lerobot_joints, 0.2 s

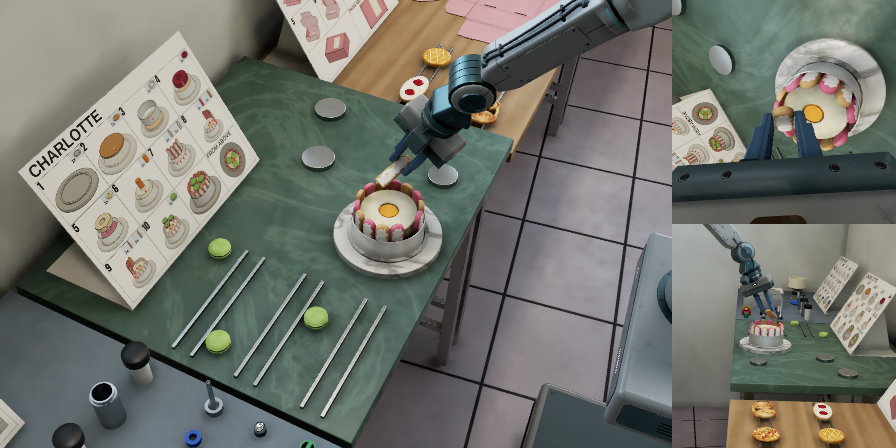R joints 26 22 26 115 -27 20 -52, 599 -38 158, 45 -2 -89, -85 31 -43, 22. Torso joints 539. Base. Camera 312 899 1065, 27 -62 -74, -92 -40 -1
{"j1.pos": 25.7, "j2.pos": 22.2, "j3.pos": 25.7, "j4.pos": 115.2, "j5.pos": -27.5, "j6.pos": 19.5, "j7.pos": -51.8, "grip.pos": 20, "t1.pos": 538.9, "forward.pos": 0.0, "left.pos": 0.0, "turn_left.pos": 0.0}

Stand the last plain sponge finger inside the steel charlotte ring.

{"j1.pos": 17.8, "j2.pos": 18.7, "j3.pos": 23.2, "j4.pos": 118.2, "j5.pos": -41.6, "j6.pos": 24.7, "j7.pos": -58.1, "grip.pos": 20, "t1.pos": 538.9, "forward.pos": 0.1, "left.pos": 0.0, "turn_left.pos": 0.0}
